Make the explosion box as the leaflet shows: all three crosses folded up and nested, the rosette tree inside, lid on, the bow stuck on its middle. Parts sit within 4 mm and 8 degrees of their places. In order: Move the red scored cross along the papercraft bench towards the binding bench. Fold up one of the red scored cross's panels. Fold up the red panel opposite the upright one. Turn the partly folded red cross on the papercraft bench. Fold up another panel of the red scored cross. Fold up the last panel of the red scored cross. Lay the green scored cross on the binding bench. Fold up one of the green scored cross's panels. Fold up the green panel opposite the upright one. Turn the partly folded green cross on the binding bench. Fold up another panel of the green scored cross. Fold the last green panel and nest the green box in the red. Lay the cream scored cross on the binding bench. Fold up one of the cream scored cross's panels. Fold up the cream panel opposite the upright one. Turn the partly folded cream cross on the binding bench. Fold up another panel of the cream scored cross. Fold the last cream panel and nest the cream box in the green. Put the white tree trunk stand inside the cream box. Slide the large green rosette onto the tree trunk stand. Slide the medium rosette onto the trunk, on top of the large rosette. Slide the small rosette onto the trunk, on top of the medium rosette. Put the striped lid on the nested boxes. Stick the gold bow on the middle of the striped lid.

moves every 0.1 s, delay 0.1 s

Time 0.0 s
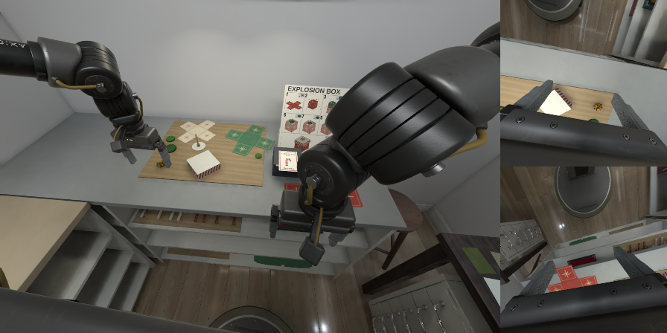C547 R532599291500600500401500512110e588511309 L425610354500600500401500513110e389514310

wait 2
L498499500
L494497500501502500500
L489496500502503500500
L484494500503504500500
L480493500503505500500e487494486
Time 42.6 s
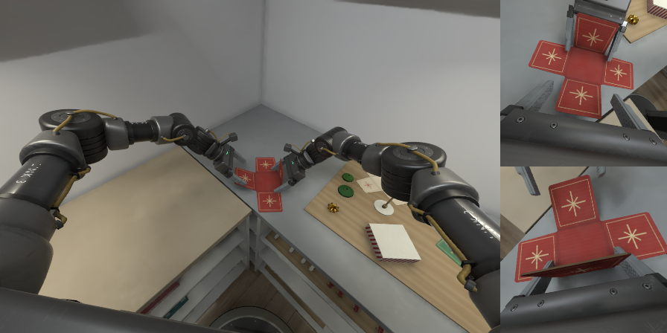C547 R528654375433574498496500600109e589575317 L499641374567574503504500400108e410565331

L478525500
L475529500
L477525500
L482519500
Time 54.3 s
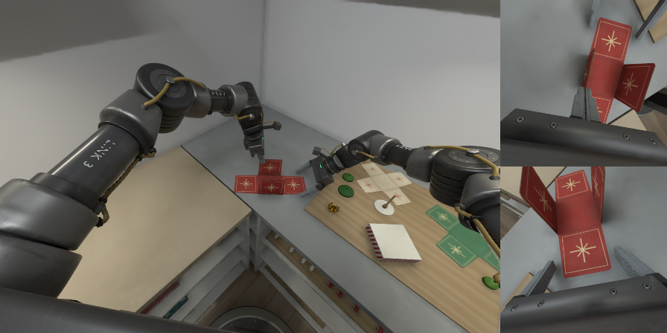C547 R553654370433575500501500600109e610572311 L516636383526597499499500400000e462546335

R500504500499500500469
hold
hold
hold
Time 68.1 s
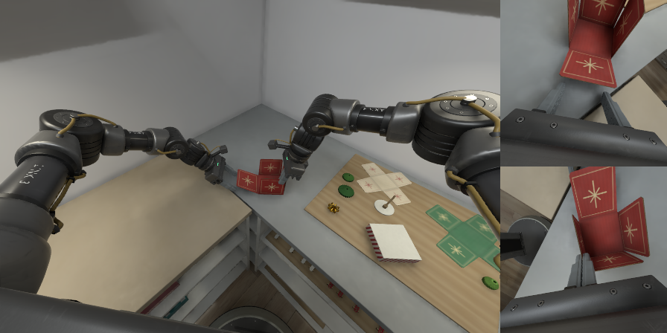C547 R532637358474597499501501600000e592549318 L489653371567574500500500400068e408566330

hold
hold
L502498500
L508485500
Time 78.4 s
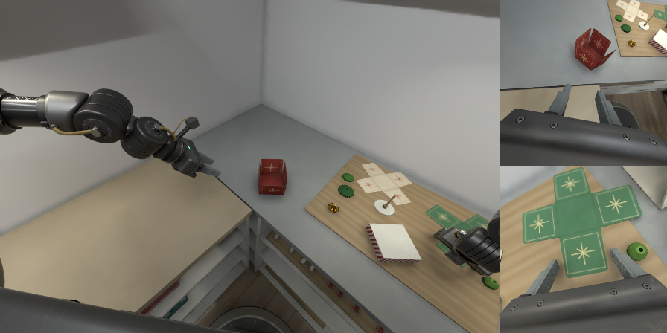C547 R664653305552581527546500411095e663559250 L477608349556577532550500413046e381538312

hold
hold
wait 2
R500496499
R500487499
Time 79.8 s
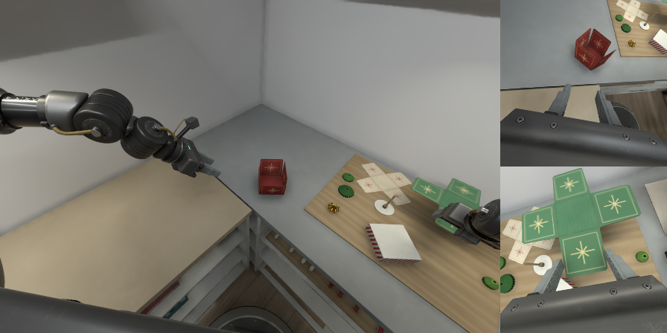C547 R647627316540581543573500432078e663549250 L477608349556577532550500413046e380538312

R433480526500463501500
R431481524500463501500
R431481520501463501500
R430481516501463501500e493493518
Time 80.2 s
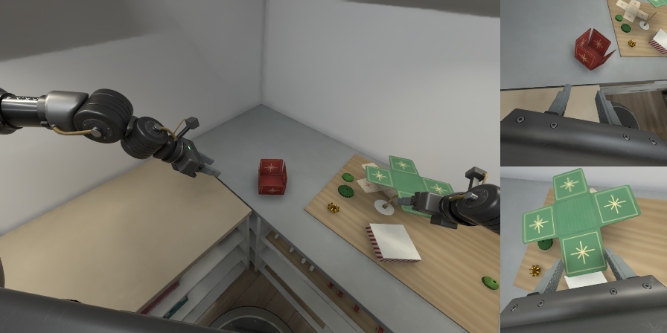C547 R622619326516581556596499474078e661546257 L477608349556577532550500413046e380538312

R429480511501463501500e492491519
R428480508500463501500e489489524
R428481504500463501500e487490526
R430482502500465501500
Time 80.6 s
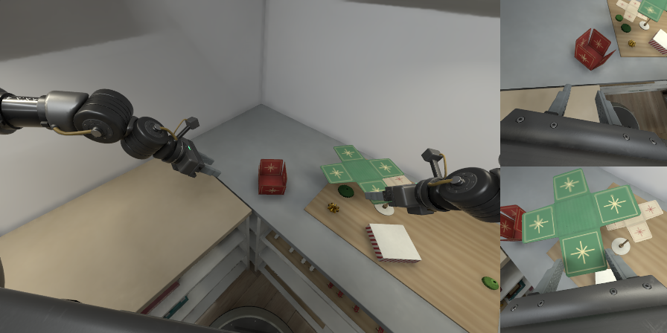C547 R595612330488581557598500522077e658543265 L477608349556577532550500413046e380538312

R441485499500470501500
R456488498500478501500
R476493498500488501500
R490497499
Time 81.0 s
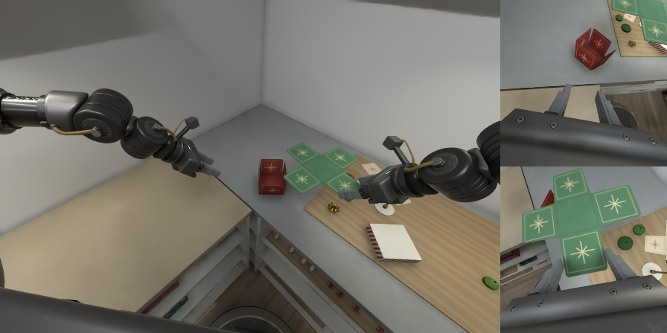C547 R572606330466581547582500558077e652540274 L477608349556577532550500413046e381537312

hold
hold
hold
B500500504
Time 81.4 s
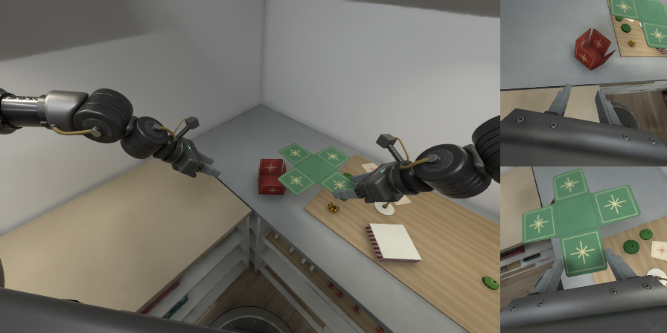C547 R569605329464581546579501561077e651540276 L477608349556577532550500413046e380537312

B500500516
B500500534
R498500500500499500500 L498500500 B500500552
R497499501 B500500563
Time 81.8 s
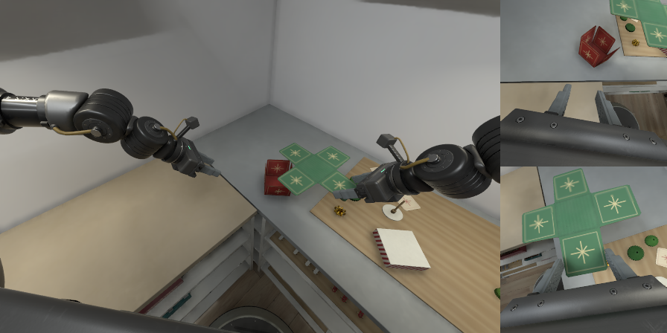C547 R569605329464581546579501561077e652540273 L477608349556577532550500413046e382537315

R497499501 L497500500 B500500569
L499500499 B500500569
B500500565
B500500553
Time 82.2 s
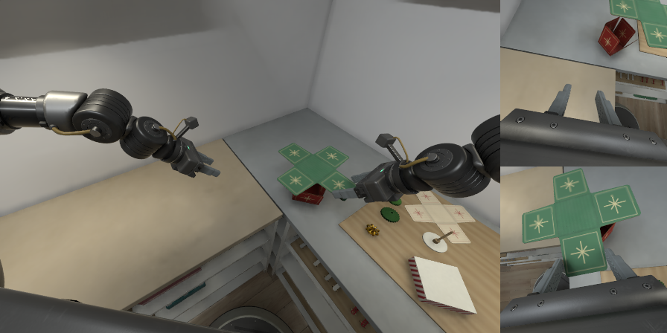C547 R569605330463581546579501562077e653540272 L477608349556577532550500413046e383538315

B500500538
B500500520
R502500499 L502499500
R503500499 L503499500
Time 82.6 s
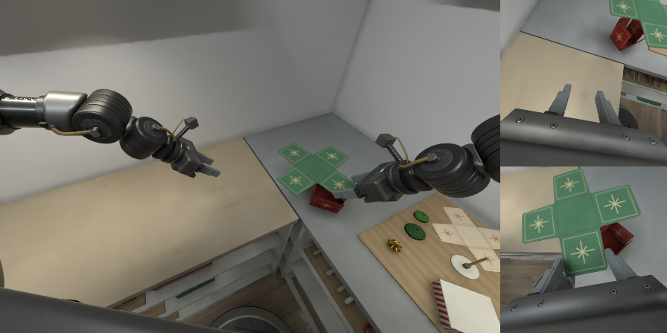C547 R569605330464581546579501562077e652540276 L477608348556576532550500413046e381538312

hold
hold
R499500500
hold
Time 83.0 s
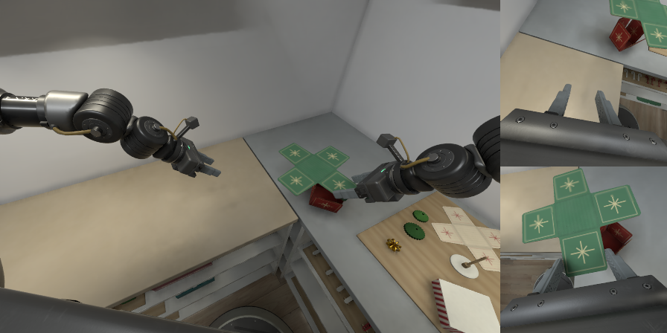C547 R569605330463581546579501562077e651540275 L477608349556577532550500413046e380537312

hold
hold
R491507505500495500500
R480515512500490500500
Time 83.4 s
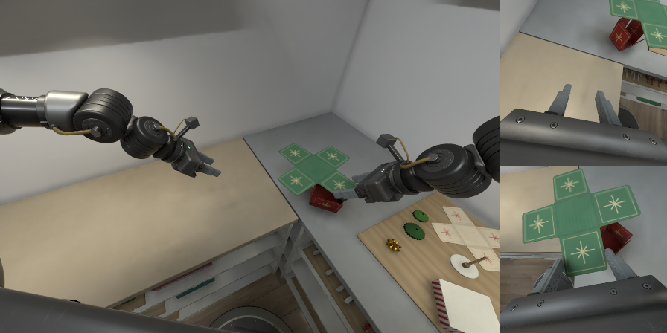C547 R569605330463581546579501562077e651540275 L477608349556577532550500413046e380537312

R468524519500485500500
R461528523500482500500
R458531524500481500500
R458532524501480501500e470523536
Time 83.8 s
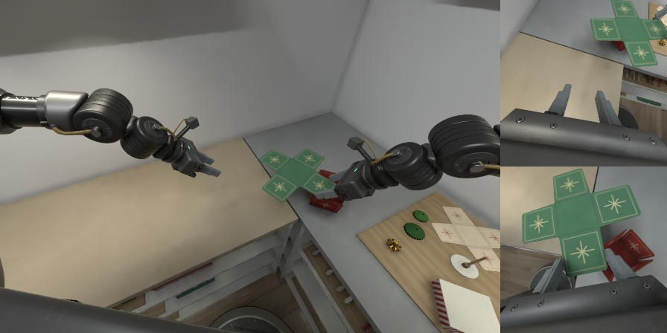C547 R557615336455581537564501576077e645546285 L477608349556577532550500413046e380537312

R458532523501480501500e466521535
R458532524501479501500
R457532524500480500500
R458531525500480500500
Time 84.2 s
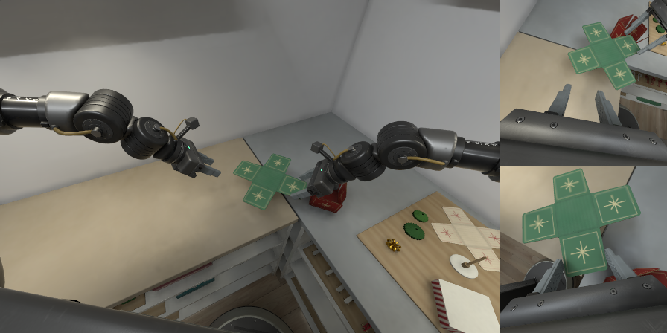C547 R541627345446581524542501591077e633554298 L477608349556577532550500413046e380538312

R458531524500480500500
R458531524501480500500 L500502500500501500509
R458531524501480500500 L500513504500505500500
R459531524501481500500 L501528508500509499527
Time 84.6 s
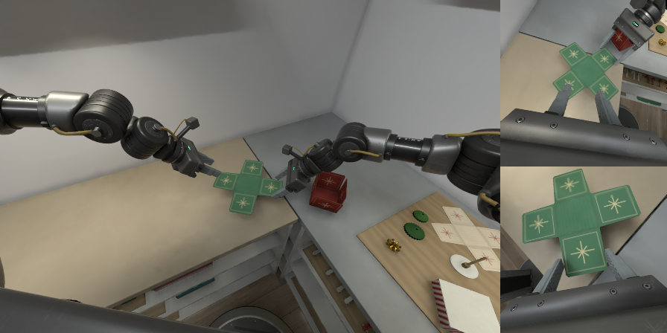C547 R524639354442581508516501599077e614561310 L477609349556577531549500413051e380538312

R461534523500482500500 L501544513500514498500
R466536520500484500500 L501554516501518498521
R483526514501490500500 L501559518501520498500e513534513
R501514507501496500500 L501559517501520498512
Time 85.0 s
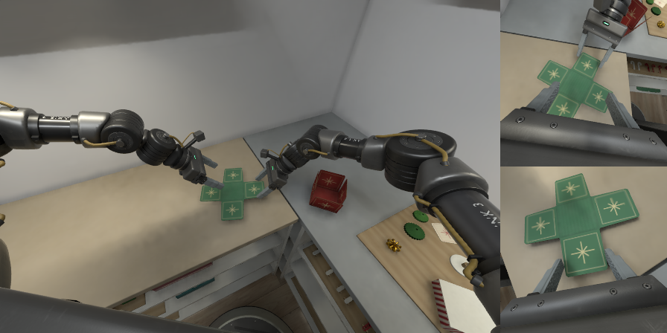C547 R510652362442581494492502600077e588568318 L478626354562576520531500405090e382548314

R510506502 L502549514501516499500
R508506499 L502537509501512499500
L501518506500507499500
R500500500500500500500 L499493497500497500500
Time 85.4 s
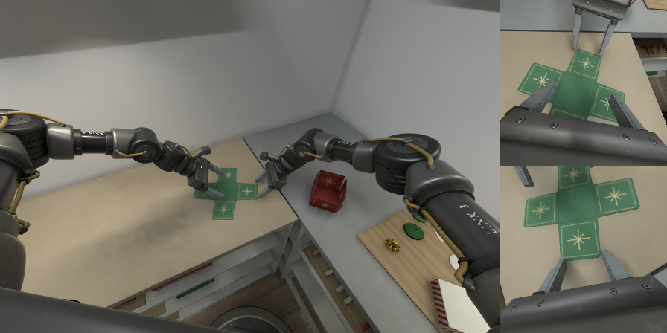C547 R511655364441580494490500599066e584571319 L478644359566574507511500401099e388559320

hold
hold
hold
hold
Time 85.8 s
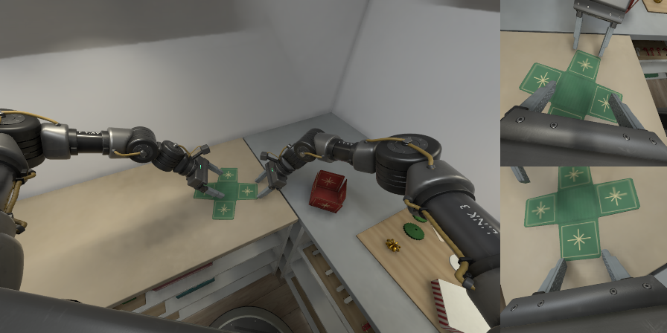C547 R511655363441580494490500599066e584571319 L478641358566574510515500401099e387558319

R500501500499501499500 L499508504500503500500
R500503500500502498500 L498514505500506500500
L498513505
hold
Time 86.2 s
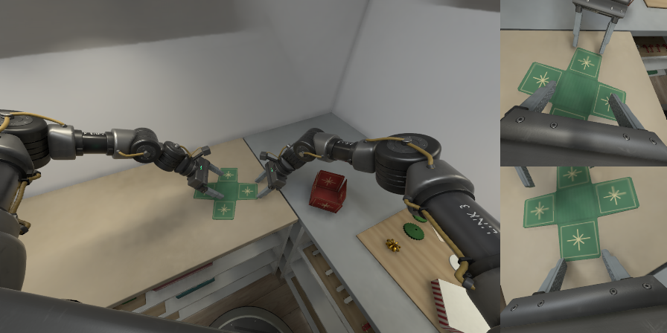C547 R511655364442581495491500600066e584571319 L478644359566574507510500401099e388560320

R501503500
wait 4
L500500501
hold
hold
R501503500499500500530
hold
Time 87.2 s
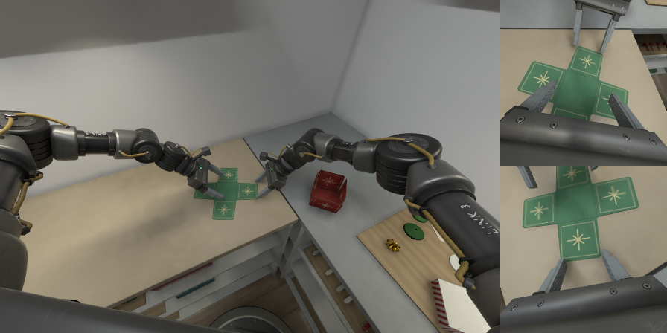C547 R511655364442581495491500600066e584571319 L477644360566574507510500400099e389560320

hold
L501501501
hold
hold
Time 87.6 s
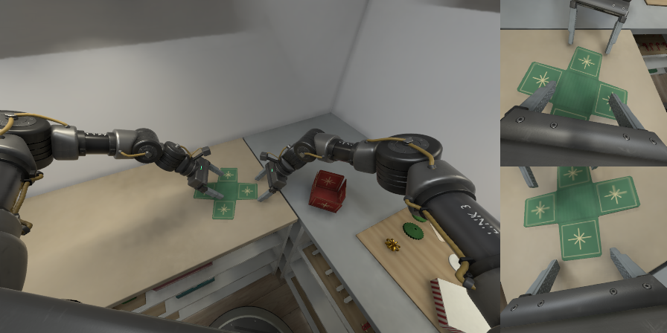C547 R511655364442581495491500600094e584571319 L478644360566575507510500400099e389561321

R495501501499502501500
R489498499499504504500
R483495497499505507500
R480492495499505508500
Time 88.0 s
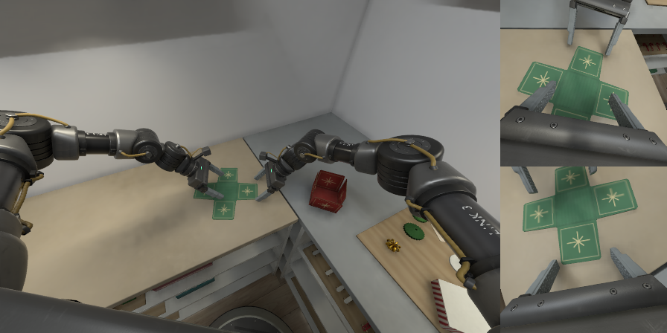C547 R509655363439579497495500600096e585571318 L478645360566574507510500400099e389561320

R485492496500504507500
R492495497500503504500
R498498499
hold
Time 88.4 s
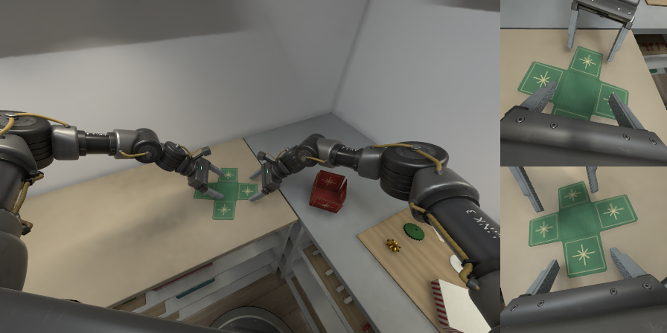C547 R504652362433575500500501600096e588574317 L478645360566574507510500400099e389560320

hold
L493506503500504500500
R500500500 L488514506500508500500
R500503500 L490521507500508500500
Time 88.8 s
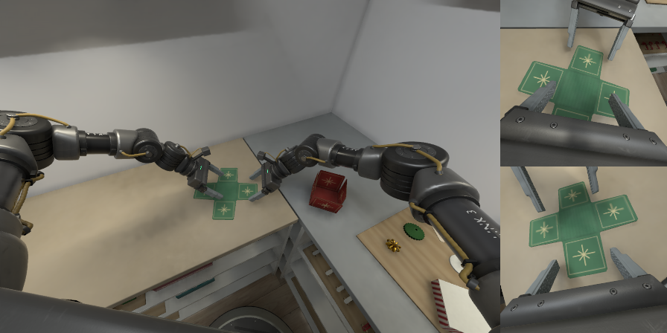C547 R504652362433575500500501600096e589574317 L476646361567574505507500400099e389561321

R500506500 L499524505500506500500
R500508500 L503520503
R500507500 L502514501
R500505499 L500506500
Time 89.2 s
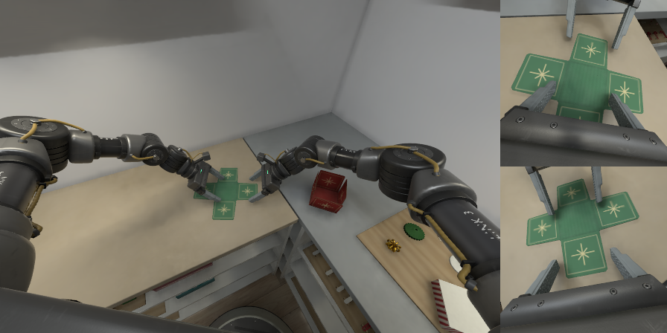C547 R504655362433575500500501600096e588575317 L475654362567574500500500400099e393565322

hold
hold
hold
hold
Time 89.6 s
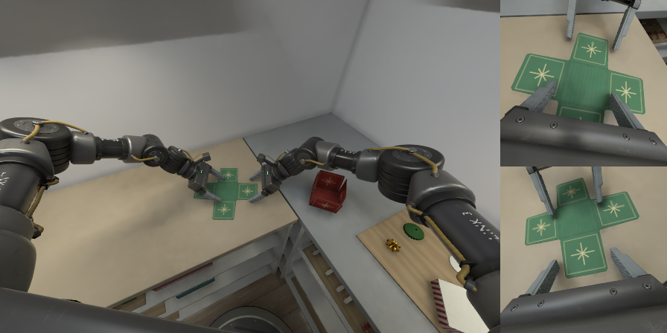C547 R504655362433574500500500600096e588576317 L475654363567574500500500400099e394566323

R500502499499500500470
hold
hold
hold
R499501499
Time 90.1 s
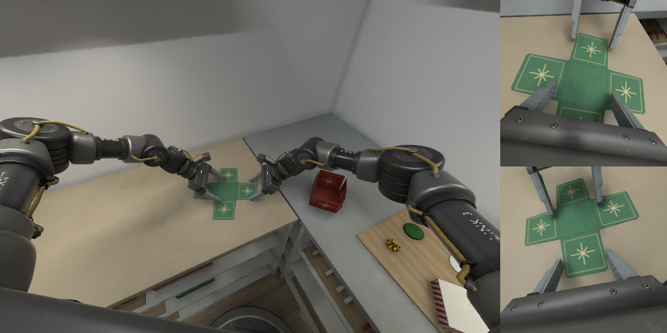C547 R504655362433574501500500600078e588576317 L475654363567574500500500400099e394566323

R499497499
R499492499
R497485500
R494480500499499500500
R489477500
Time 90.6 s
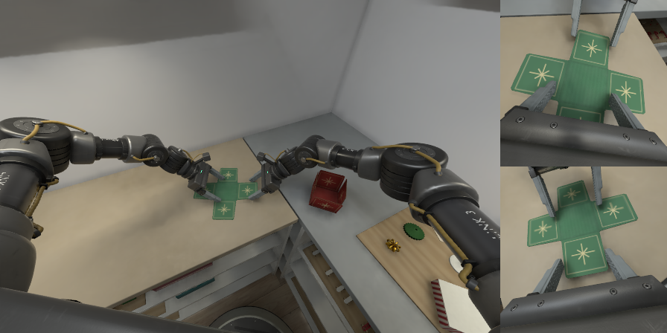C547 R504653362433575501501500600078e589574317 L475654362567574500500500400099e393566323

R484475500
R477477500
R474481500
R490495499
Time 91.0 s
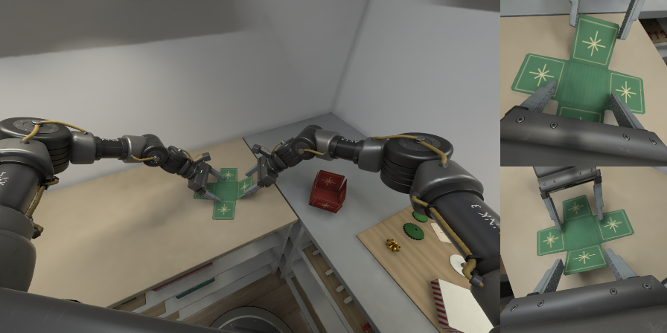C547 R499644362434575500500500600078e586569318 L475654363567574500500500400099e393566323

R509507500500500501518
R516511500
R509507500
hold
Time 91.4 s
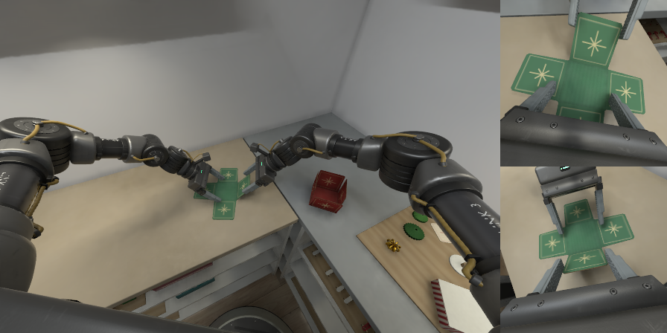C547 R499644362433575500500500600083e587569318 L475654363567574500500500400099e394566323

hold
hold
R502502500
R509508500
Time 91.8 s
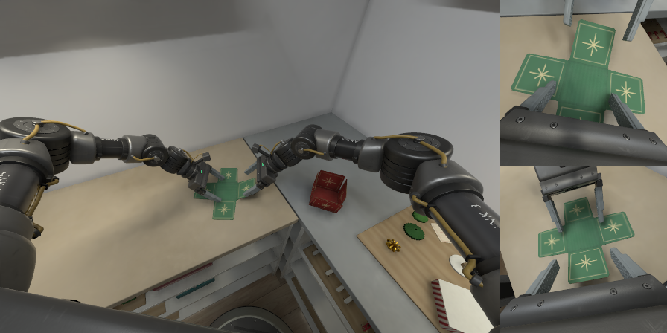C547 R500644362433574500500500600096e587570318 L475654363567574500500500400099e394566323

R517516500
R523521500
R523521500
R519517501
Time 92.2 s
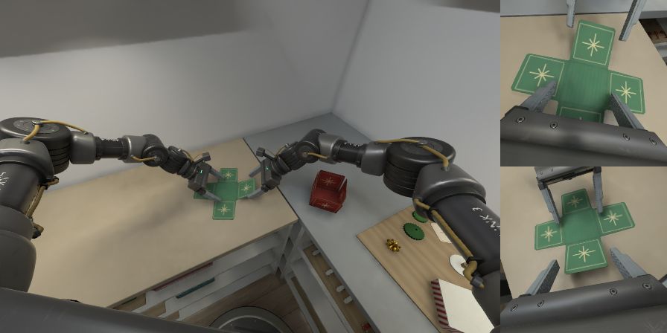C547 R505649362433574500500500600096e590572317 L475654363567574500500500400099e394566323

R513513500
R507507500
hold
hold
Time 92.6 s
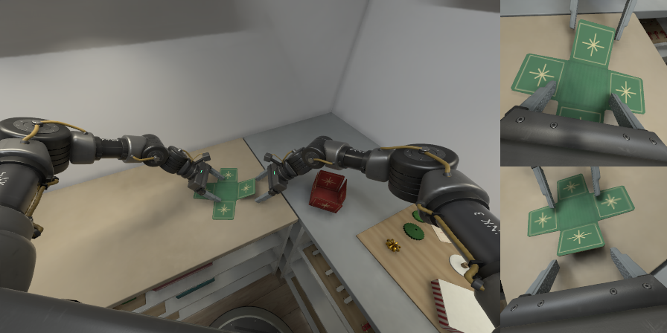C547 R510654362433574500500500600096e593575316 L475654362567574500500500400099e394566323

R500500501500500500462
hold
hold
hold
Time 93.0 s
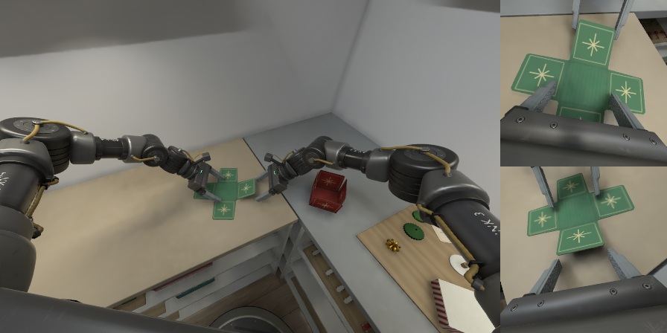C547 R511654362433574500500500600079e593575316 L475654363567574500500500400099e394566323

hold
hold
R498498500
R493489500
R487478500
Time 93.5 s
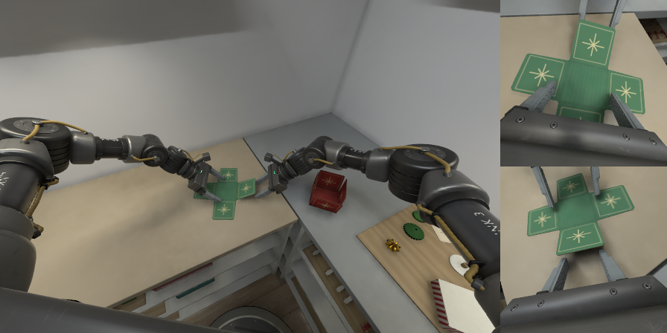C547 R510654362433574500500500600058e593575316 L475654363567574500500500400099e394566323

R479473500
R474477500
R469485501
R467494501
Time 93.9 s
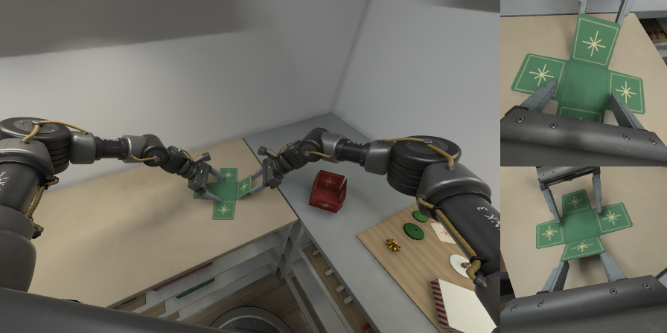C547 R503645362433574500500500600058e590570318 L475654363567574500500500400099e393566323

R467502501
R469507501
R472511500
R475513500
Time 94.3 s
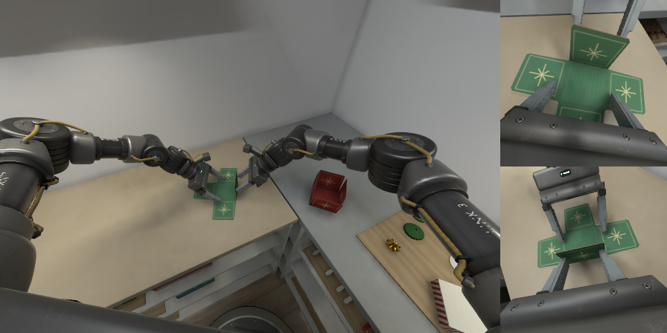C547 R491645362433574500500500600058e579570319 L475654363567574500500500400099e394566323

R481514501
R486515501
R492516500
R495516500
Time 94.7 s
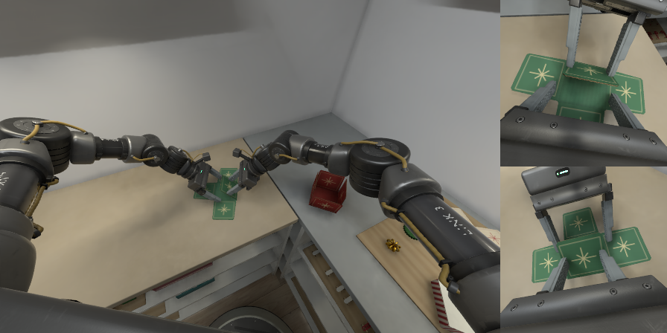C547 R483650362433574500500500600058e571574319 L475654363567574500500500400099e394566323

R498511500
hold
hold
hold
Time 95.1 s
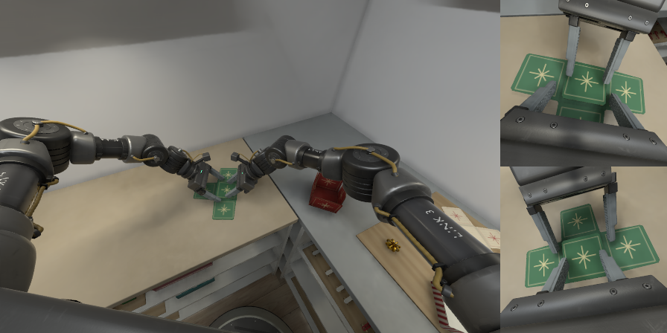C547 R482654362433574500500500600058e568577318 L475654363567574500500500400099e393566323

R500502500499500499500
hold
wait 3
R501501500
R506492500
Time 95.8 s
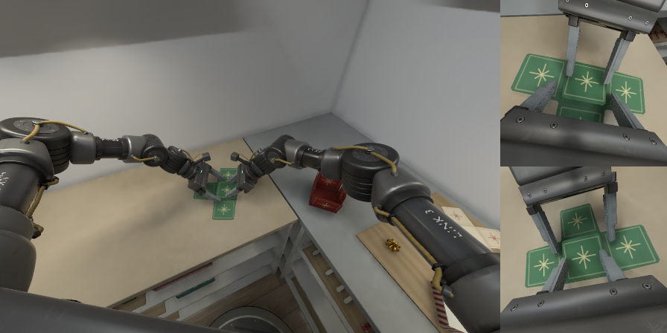C547 R482654362433575500500500600058e568576318 L475654363567574500500500400099e394566323

R513484500
R524481501
R530486500
R530494500
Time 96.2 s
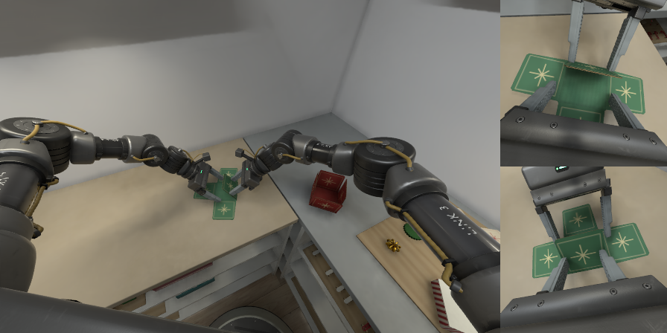C547 R488648362434575500500500600058e574573319 L475654363567574500500500400099e394566323

R524500500500500500540
R514502500500500500540
R506501500500500500540
R501500500500500500539
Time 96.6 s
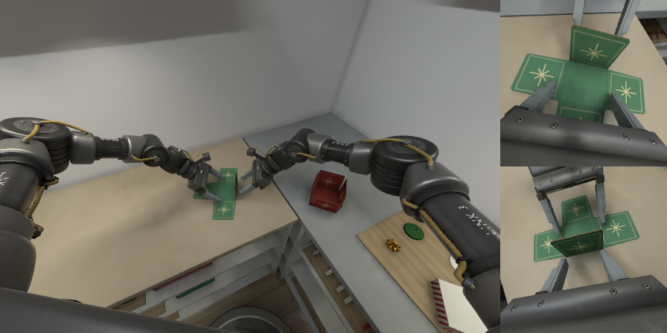C547 R496648362434575500500500600067e583572318 L475654362567574500500500400099e393566323

hold
hold
R497501500 L499502500
R485507500 L497497500
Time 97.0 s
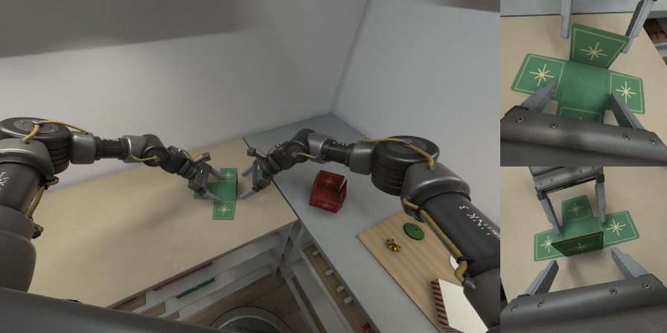C547 R496648362434575500500500600099e583572318 L475654363567574500500500400099e394566323

R472513500 L491492500499500501497
R468516500 L477487500
R475514500500500500500 L462486500500500500500
R488512500 L455493500
